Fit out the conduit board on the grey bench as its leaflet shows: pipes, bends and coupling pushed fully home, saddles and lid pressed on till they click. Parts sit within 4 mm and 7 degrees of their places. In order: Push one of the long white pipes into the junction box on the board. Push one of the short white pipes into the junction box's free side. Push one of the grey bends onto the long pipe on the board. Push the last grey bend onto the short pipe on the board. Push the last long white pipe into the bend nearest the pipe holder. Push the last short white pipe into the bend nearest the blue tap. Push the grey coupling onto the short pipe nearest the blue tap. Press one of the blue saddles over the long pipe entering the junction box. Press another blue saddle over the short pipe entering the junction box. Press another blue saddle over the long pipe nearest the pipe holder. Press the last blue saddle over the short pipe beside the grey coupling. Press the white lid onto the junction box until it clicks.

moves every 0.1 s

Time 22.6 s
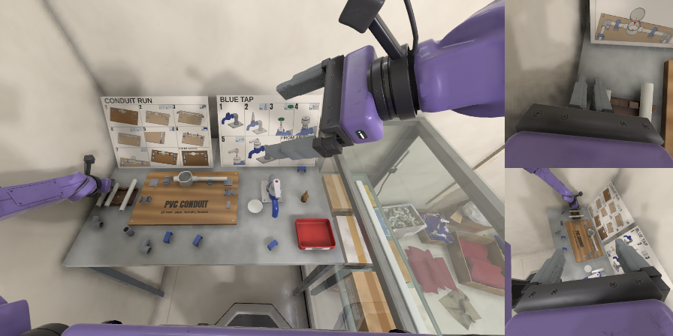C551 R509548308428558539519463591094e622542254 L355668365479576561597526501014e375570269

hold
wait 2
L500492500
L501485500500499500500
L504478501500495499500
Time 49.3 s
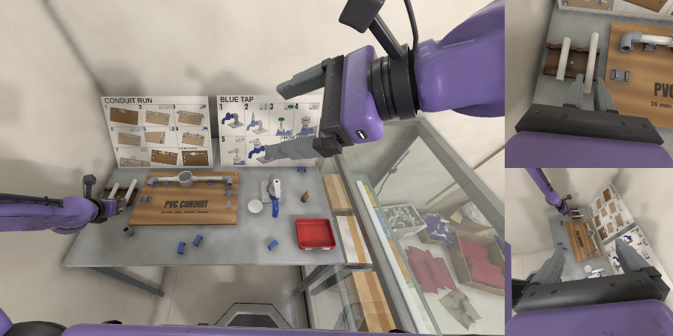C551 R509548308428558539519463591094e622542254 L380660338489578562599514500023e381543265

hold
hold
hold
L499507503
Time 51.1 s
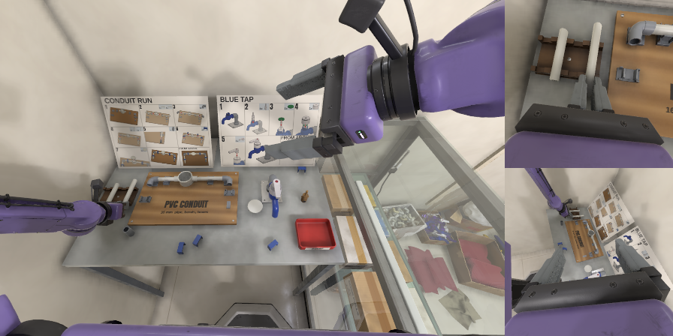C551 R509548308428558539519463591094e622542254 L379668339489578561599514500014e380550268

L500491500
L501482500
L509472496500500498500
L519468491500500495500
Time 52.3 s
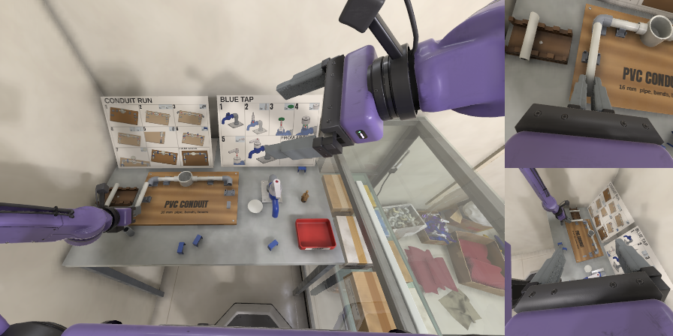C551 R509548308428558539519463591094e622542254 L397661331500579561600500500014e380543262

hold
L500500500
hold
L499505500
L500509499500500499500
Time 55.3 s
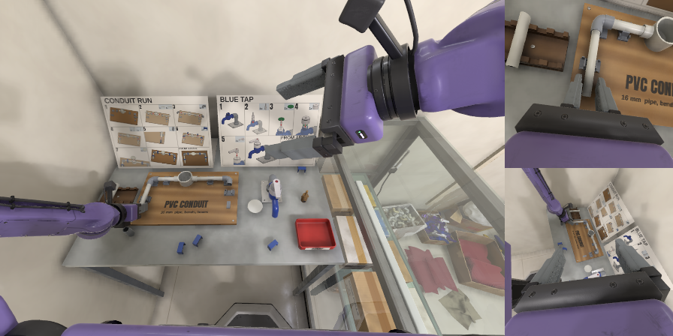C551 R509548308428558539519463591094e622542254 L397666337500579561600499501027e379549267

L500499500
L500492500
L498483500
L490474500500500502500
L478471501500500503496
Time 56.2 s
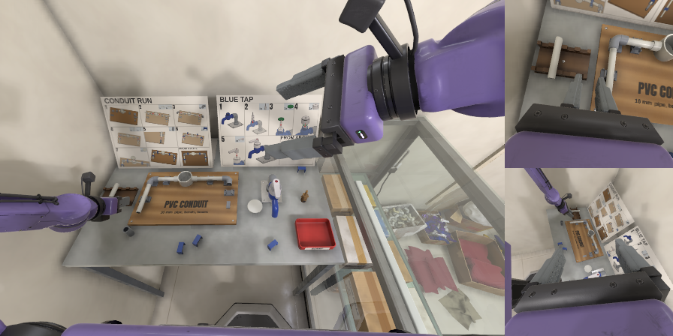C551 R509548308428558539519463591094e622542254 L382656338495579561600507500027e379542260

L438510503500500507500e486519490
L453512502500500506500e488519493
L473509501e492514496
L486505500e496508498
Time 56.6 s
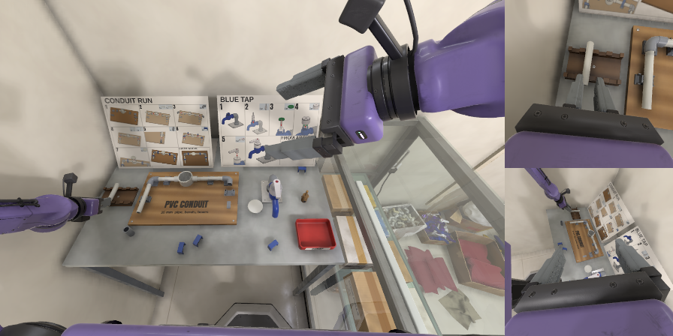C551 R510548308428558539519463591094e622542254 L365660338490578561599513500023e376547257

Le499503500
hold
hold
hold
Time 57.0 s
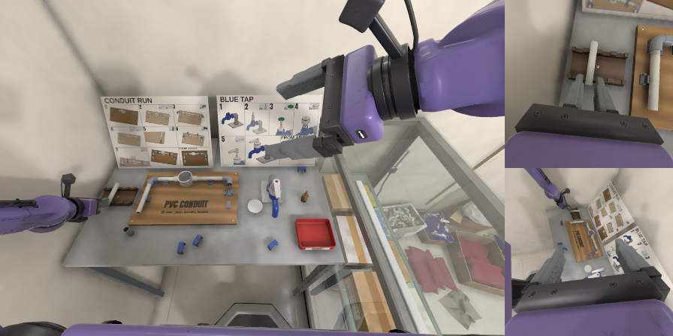C551 R509548308428558539519463591094e622542254 L364660339489578561599514500023e375548257

L500506503
L499512506
L499517507
L498518506
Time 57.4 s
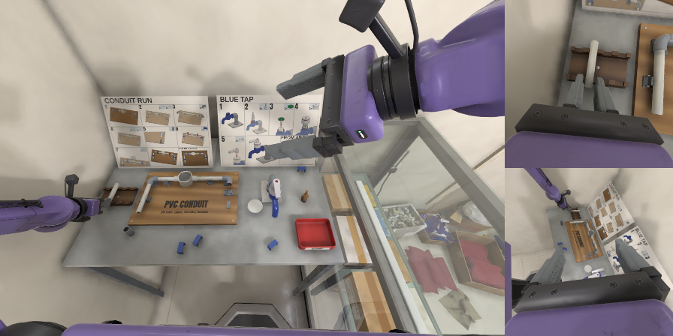C551 R509548308428558539519463591094e622542254 L364663340489578561599514500023e375550259

L499517503
L499514501
L500509500
hold
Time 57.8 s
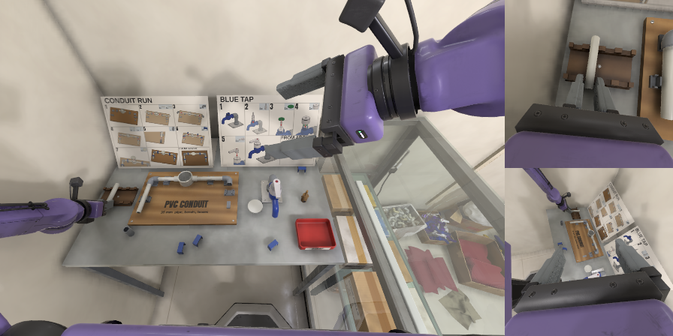C551 R509548308428558539519463591094e622542254 L363668341489578561599514500023e374555260

hold
L500501500501500500484
hold
hold
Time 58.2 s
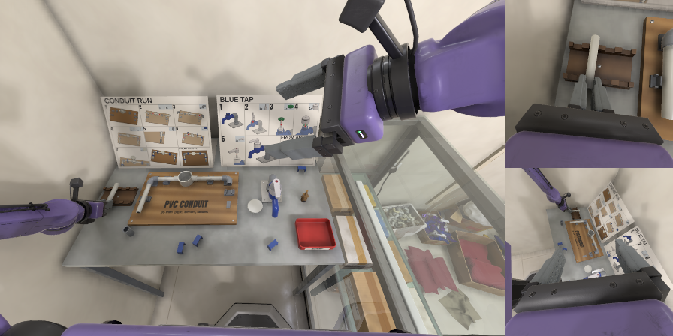C551 R509548308428558539519463591094e622542254 L363668341489578562599514500014e373556260

L500500500
hold
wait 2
L500492500
L502484500
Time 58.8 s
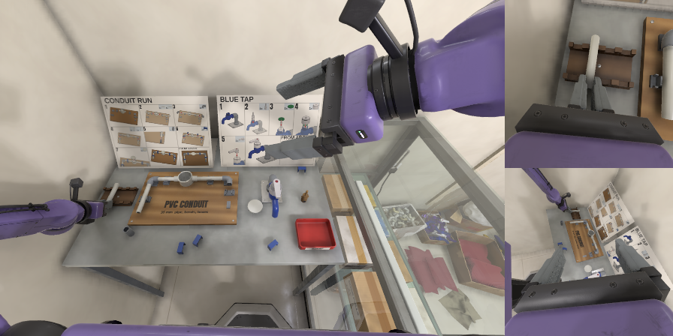C551 R509548308428558539519463591094e622542254 L363667341489578562599514500014e373555259

L512477500
L525476500500500499500e515469509
L546479499499500498500e521467517
L563483498499500497500e527467524
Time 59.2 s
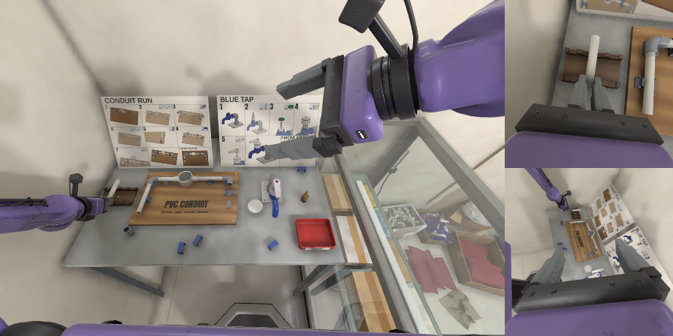C551 R509548308428558539519463591094e622542254 L369661341490578562599513500014e377548261

L577487498500500497500
L584491497500500497500
L588494497500500497500
L588496497500500496500e538485536
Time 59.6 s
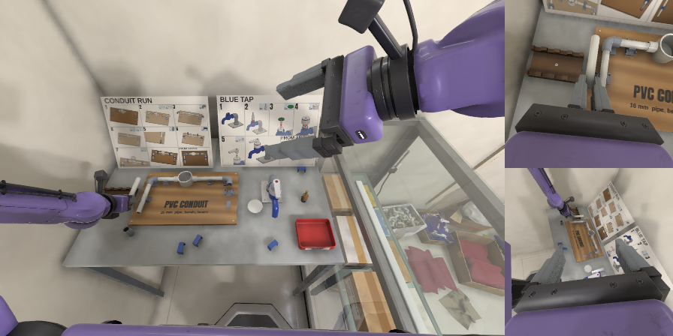C551 R509548308428558539519463591094e622542254 L393657340492578562599510501014e386539270

L588498496500500496500
L589499496500501496500
L589500496499501496500
L589501497e550500537
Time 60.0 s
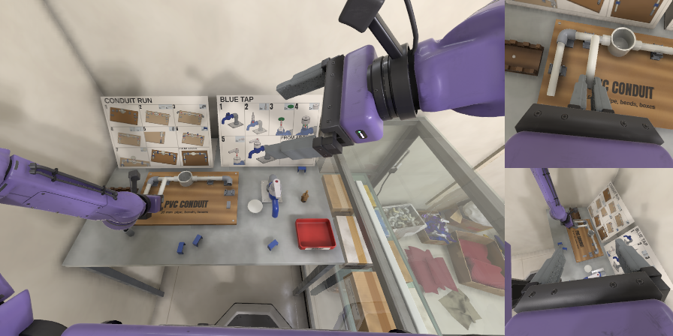C551 R509548308428558539519463591094e622542254 L420657339495578562600506501014e399537281

L588503497500500497500e554503537
L589504497500500497500e558506535
L589505496500500496500e559509531
L588506497e559511527
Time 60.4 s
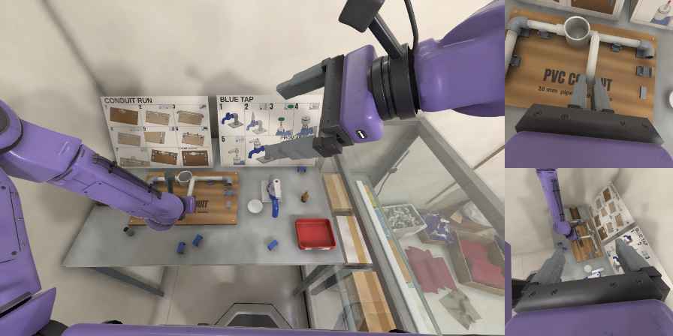C551 R509548308428558539519463591094e622542254 L446657339497578562600504501014e416538292

L584507496500501497500e557514523
L578509496500501497500e553516519
L563508497
L547507498
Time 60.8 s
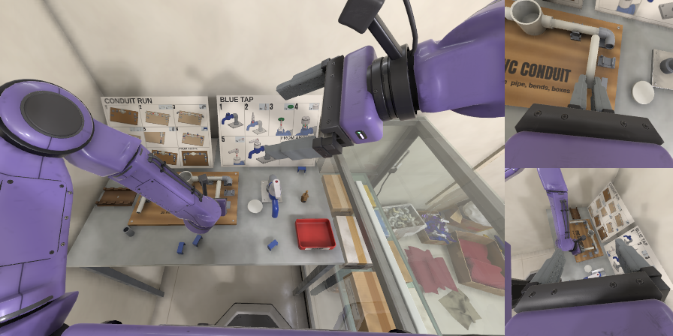C551 R509548308428558539519463591094e622542254 L471660338499579562600501500014e433542299

L529504498
hold
L505501499
hold
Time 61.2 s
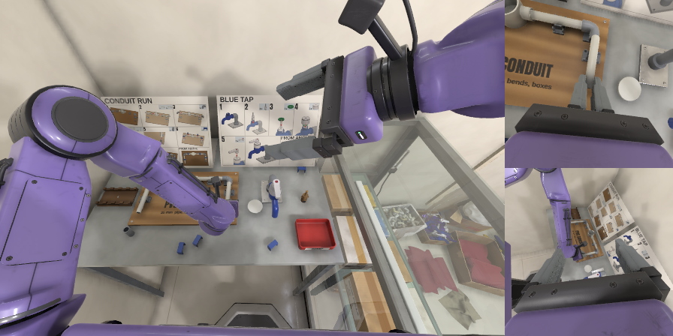C551 R509548308428558539519463591094e622542254 L478661337500579562600500500014e438544300

hold
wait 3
L499500501
hold
hold
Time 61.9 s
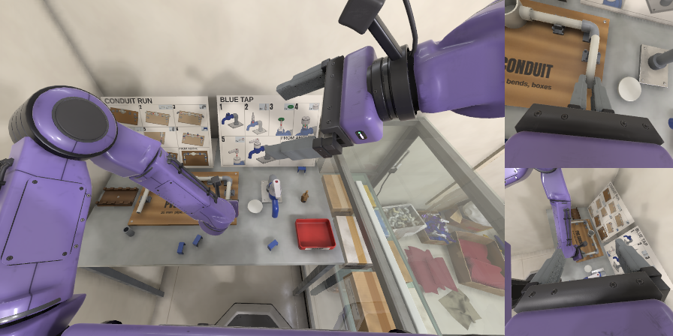C551 R509548308428558539519463591094e622542254 L478661337500579562600500500014e438545300

hold
L500504501
L500508501500499500500
L499512501
L499512500
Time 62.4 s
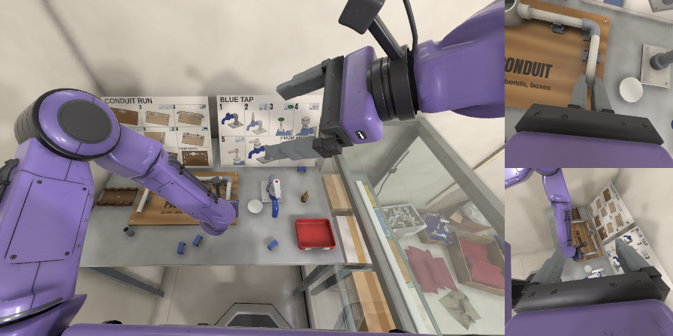C551 R509548308428558539519463591094e622542254 L478663338500579562600500501014e438546301

L499510500
L500508500
L500505502
L500503505
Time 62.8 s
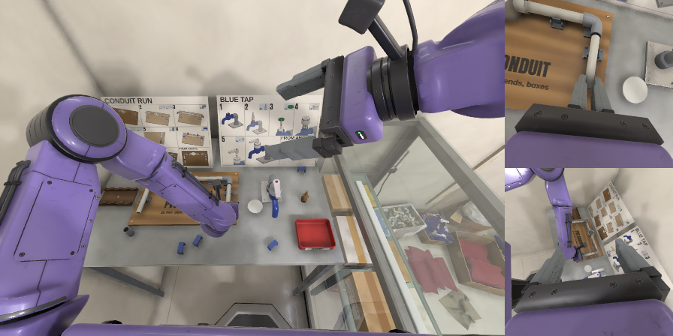C551 R509548308428558539519463591094e622542254 L478666338499579562600500501014e438549302

L500501508
L500500510
L500500512
L499500512
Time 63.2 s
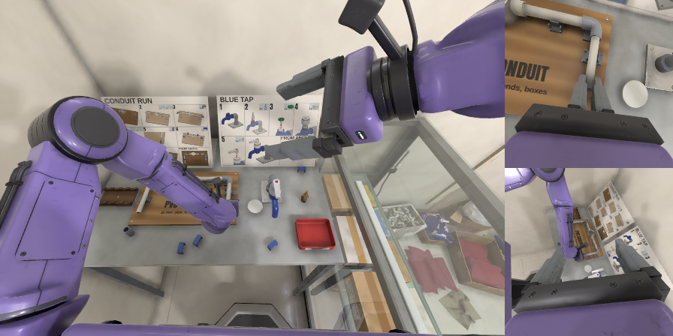C551 R509548308428558539519463591094e622542254 L478666340499579562600500501014e438549302

L499500511e501500500
L499500508
L500500506
L500500503
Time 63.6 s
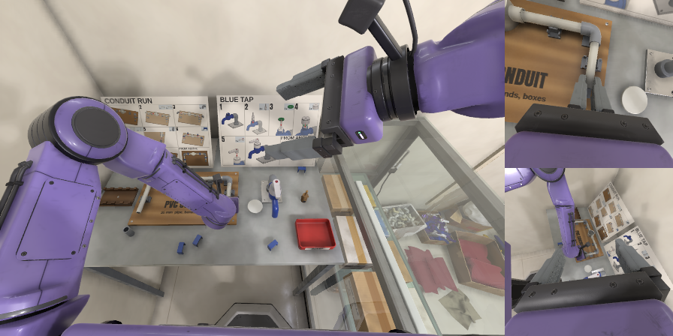C551 R509548308428558539519463591094e622542254 L477666343500579562600500501014e438549302

hold
hold
L500500500500500500513
hold
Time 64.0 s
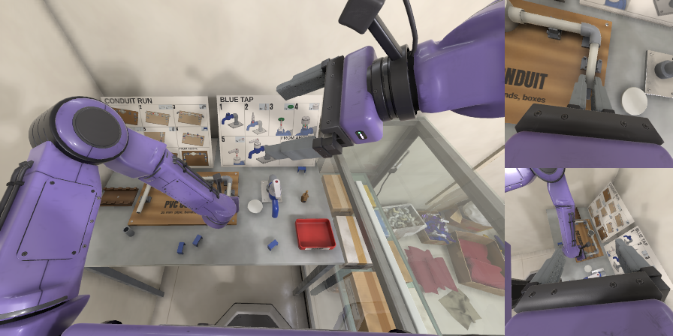C551 R509548308428558539519463591094e622542254 L478666344500579562600500501027e438549302

hold
hold
L500499500
L500492500
L499484500499501500500
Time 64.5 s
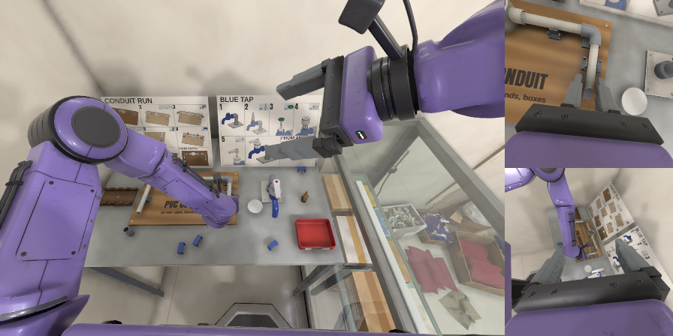C551 R509548308428558539519463591094e622542254 L478665344499579562600500501027e438549302

L494479498497505500500
L488478495494510500503
L479482491490518501500
L471486488487525502503e467469479
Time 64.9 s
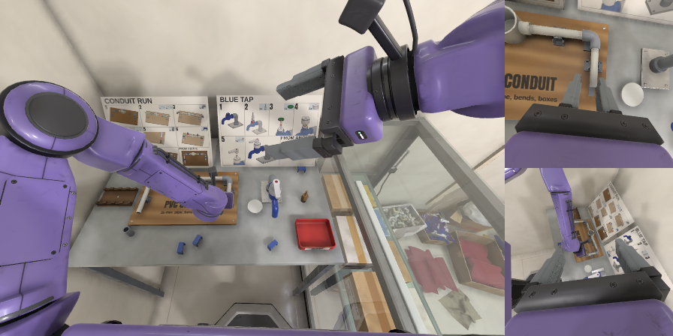C551 R509548308428558539519463591094e622542254 L474659342506582556599500490032e432542299

L465490485484530503500e476467476
L463492483482533505500e493465476
L462494483482534506500e513467478
L461495483483534508504e530471482
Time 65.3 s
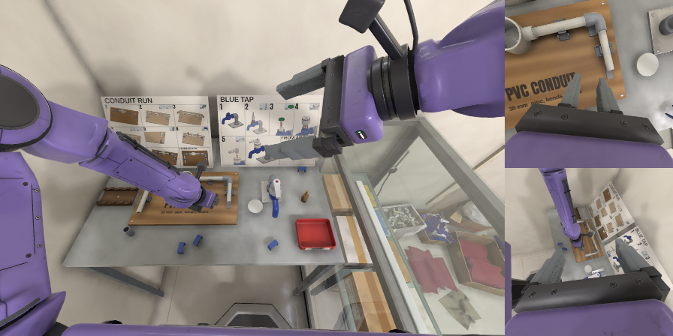C551 R509548308428558539519463591094e622542254 L463657337517591537590501457036e427532292

L460496483484534509500e540478487
L458496483484534511500e541485491
L457497483485534513500
L456498483486534514504
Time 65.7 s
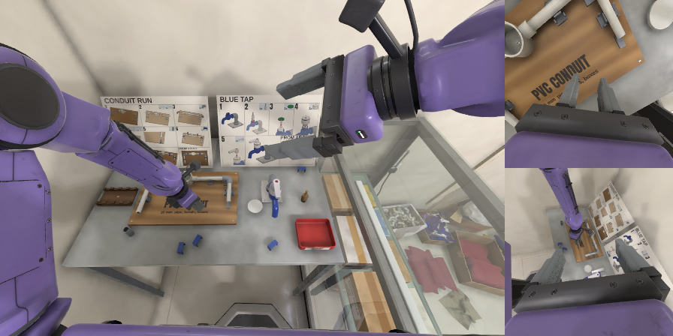C551 R509548308428558539519463591094e622542254 L451656332516597516569500428040e437526288

L456499482487534516500
L456500482489534517500
L456501482491534518500
L456502482492534518500
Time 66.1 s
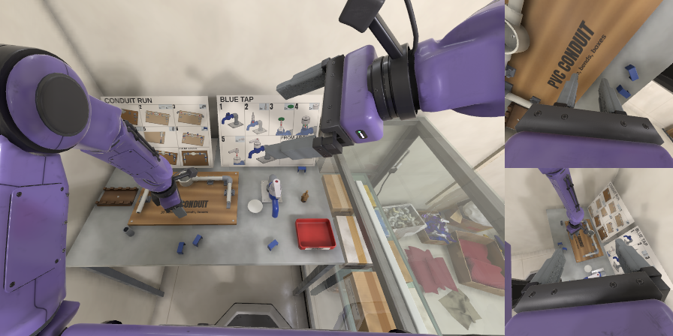C551 R509548308428558539519463591094e622542254 L438656327502600502539501408040e445527288

L456502481494534519500
L455502481495534519503
L454503481497534520500
L454503481499534520500
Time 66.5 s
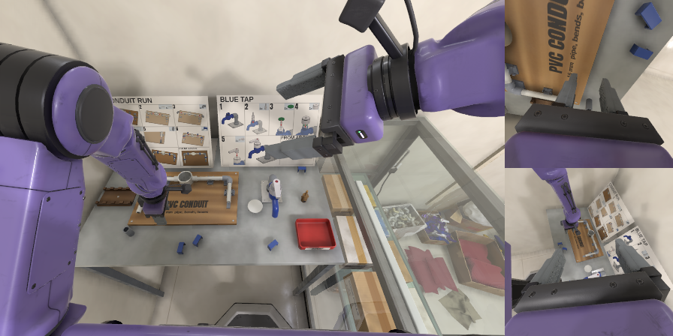C551 R509548308428558539519463591094e622542254 L424657321483598499505500400043e451528288

L452505480501534520500
L451505479503534519500
L450507479504533518500
L451507479505531516500
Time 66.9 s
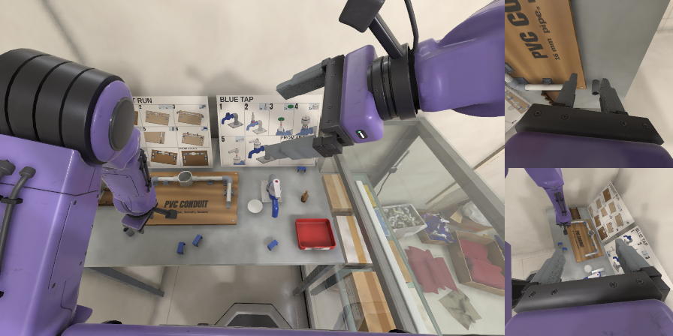C551 R509548308428558539519463591094e622542254 L409659315466593511470500405043e456530289

L458507482505525513500
L467506485504519510500
L479504491503511506500
hold
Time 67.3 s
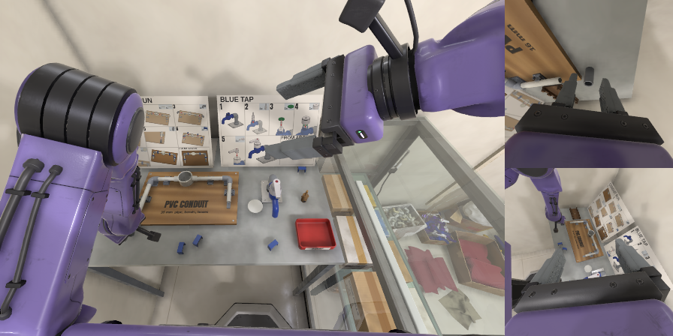C551 R509548308428558539519463591094e622542254 L399660311460589522451500413043e456535292

L496501498
hold
hold
hold
L494507503
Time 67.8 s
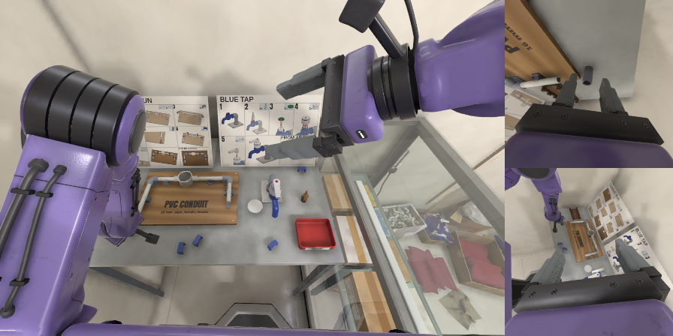C551 R509548308428558539519463591094e622542254 L398660311459588523451500413043e456536293

L490514506
L488520508
L490523507
L493522504
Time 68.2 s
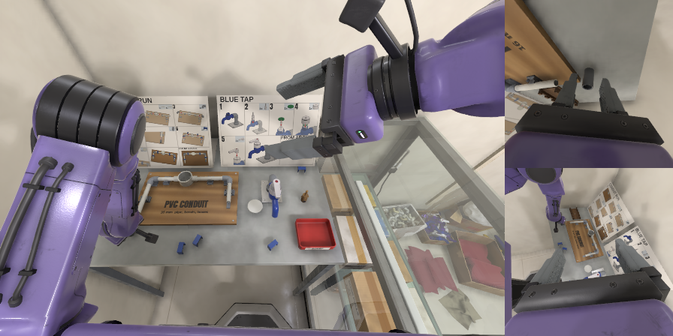C551 R509548308428558539519463591094e622542254 L396665312460589523451500413043e453540296

L497518502501500501500
L499512500
hold
hold
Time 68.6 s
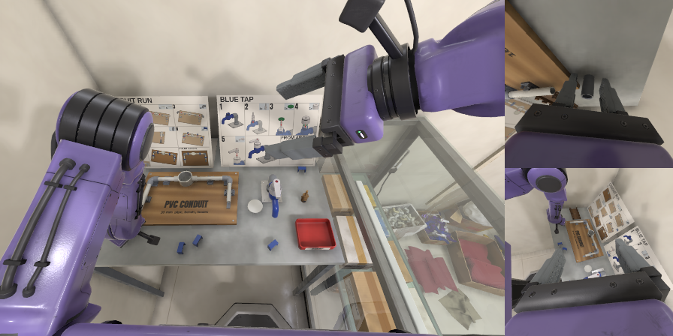C551 R509548308428558539519463591094e622542254 L395670313459588524451500413043e453545299

L500500500500500500467
hold
hold
L500500499
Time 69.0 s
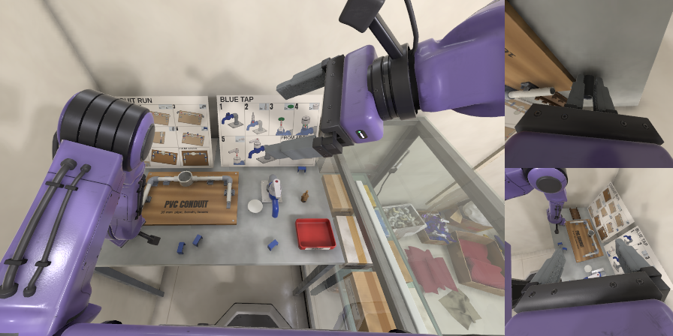C551 R509548308428558539519463591094e622542254 L395670313459588524451500413020e453545299

hold
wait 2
L500492500
L501484500499500499500
L505478502498496497500
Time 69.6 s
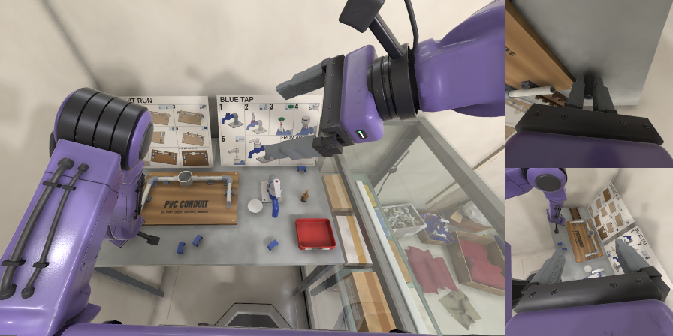C551 R509548308428558539519463591094e622542254 L395668313459588524451500413020e453544298

L511477503497491494500
L519480505495483489500
L527483508494477484500
L534486510493472479500
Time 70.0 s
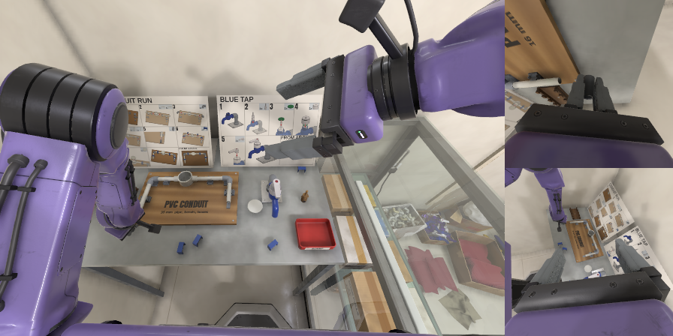C551 R509548308428558539519463591094e622542254 L399662314464592515463500407020e449534293

L537489511494470477500
L539491511496469476500
L539493511498469475500
L540494512500469475500
